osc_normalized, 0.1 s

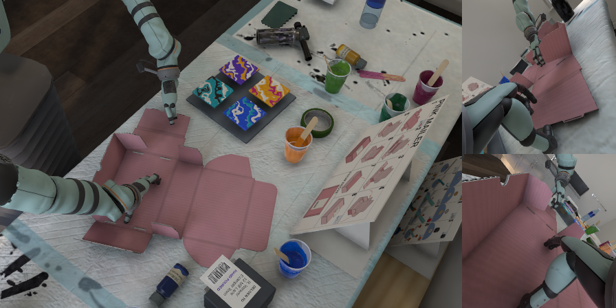R 489 -100 2, 1 1 -100, 21 98 1, 81, tips 13 -25 94, 17 103 95, 3 106 93. L 470 182 5, 11 -22 -97, -45 86 -25, 31, tips 14 -10 91, 13 -69 92, 5 -36 62. Base. Camera 818 -623 1089, -11 56 -82, 96 26 5

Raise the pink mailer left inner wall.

[0.000, 0.000, 0.000, 0.000, 0.000, 0.000, -1.00, -0.001, 0.018, 0.012, 0.002, -0.016, 0.009, 0.001, -0.009, 0.003, 0.000, -0.011, -0.001, 0.000, 0.000, 0.000, 0.25, 0.000, 0.000, 0.000, 0.000, 0.000, 0.000, 0.000, 0.000, 0.000, 0.000, 0.000, 0.000]
